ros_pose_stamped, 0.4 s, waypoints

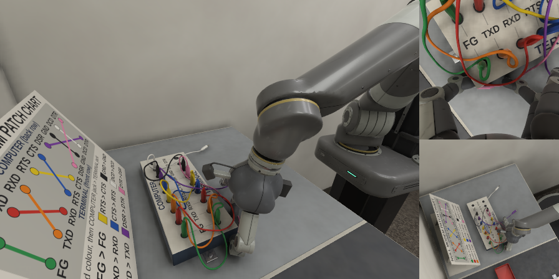R 616 191 831, 19 -12 -97, -36 -93 5, 51, tips 0 -38 160, 30 125 157, 0 36 164, -30 122 159. Base. Camera 766 480 1213, -26 -85 -46, -96 29 1
pose: {position: {x: 0.6158, y: 0.1906, z: 0.8311}, orientation: {x: 0.977, y: -0.181, z: 0.105, w: 0.043}}
gripper: {position: 0.0514}
thumb: {thumb_x: 0.0000, thumb_y: -0.0383, thumb_z: 0.1599}
index: {index_x: 0.0303, index_y: 0.1247, index_z: 0.1570}
middle: {middle_x: 0.0000, middle_y: 0.0363, middle_z: 0.1635}
ring: {ring_x: -0.0303, ring_y: 0.1223, ring_z: 0.1592}
base: {forward: 0.0000, left: 0.0000, turn_left: 0.000}

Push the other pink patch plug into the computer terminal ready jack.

pose: {position: {x: 0.5788, y: 0.1839, z: 0.8259}, orientation: {x: 0.985, y: -0.132, z: 0.104, w: 0.048}}
gripper: {position: 0.0025}
thumb: {thumb_x: 0.0000, thumb_y: -0.0170, thumb_z: 0.1513}
index: {index_x: 0.0303, index_y: 0.1150, index_z: 0.1656}
middle: {middle_x: 0.0000, middle_y: 0.0051, middle_z: 0.1468}
ring: {ring_x: -0.0303, ring_y: 0.1134, ring_z: 0.1657}
base: {forward: -0.0001, left: 0.0000, turn_left: 0.000}
